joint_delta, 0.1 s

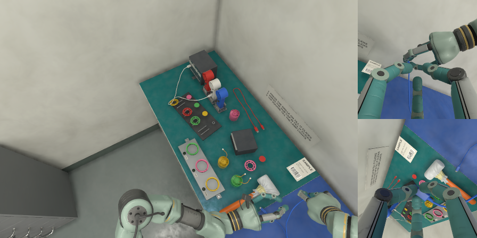R joints 114 40 -97 84 -121 95 53, 644 -260 313, 46 1 -89, -71 61 -36, 10, tips 0 -9 144, 13 5 146, -15 7 146. L joints 115 12 -123 110 143 54 102, 569 -158 353, 61 -79 2, -32 -22 92, 20, tips 0 18 147, 15 -9 146, -16 -9 146. Torso joints 327. Base. Camera 414 86 1116, 40 24 -88, 38 -92 -8

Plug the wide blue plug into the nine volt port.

R527478502482464538624490t500501500i489499495m510497496 L487473509455511486509500t500500500i500500500m500500500 B500500500
